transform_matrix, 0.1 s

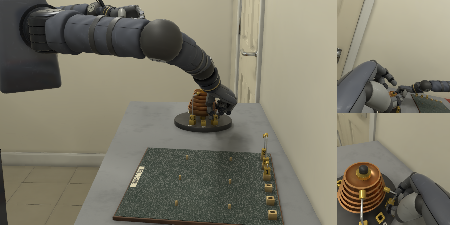R 563 -243 48, 0 35 -94, 100 -2 -1, 2, tips 15 35 124, 16 58 125, 7 45 63, -10 43 56, -22 42 51. L 435 70 310, -14 -92 -36, -91 27 -33, 11, tips 15 -28 124, 15 -65 126, 6 -43 74, -10 -40 67, -21 -39 59. Base. Camera -248 -1460 491, 45 85 -29, 88 -47 0
right matrix: 0.018 1.000 -0.001 0.563 0.938 -0.016 0.347 -0.243 0.347 -0.007 -0.938 0.048; gripper: 0.002; thumb: 0.015 0.035 0.124; index: 0.016 0.058 0.125; middle: 0.007 0.045 0.063; ring: -0.010 0.043 0.056; little: -0.022 0.042 0.051
left matrix: -0.399 -0.906 -0.143 0.435 -0.275 0.267 -0.924 0.070 0.875 -0.329 -0.355 0.310; gripper: 0.011; thumb: 0.015 -0.028 0.124; index: 0.015 -0.065 0.126; middle: 0.006 -0.043 0.074; ring: -0.010 -0.040 0.067; little: -0.021 -0.039 0.059
base: 0.000 0.000 0.000

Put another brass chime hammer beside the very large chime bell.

right matrix: 0.017 1.000 0.000 0.563 0.938 -0.016 0.347 -0.243 0.347 -0.006 -0.938 0.046; gripper: 0.000; thumb: 0.016 0.048 0.120; index: 0.018 0.046 0.120; little: -0.021 0.041 0.051
left gripper: 0.012; thumb: 0.015 -0.029 0.124; index: 0.015 -0.065 0.125; middle: 0.006 -0.044 0.074; ring: -0.010 -0.040 0.066
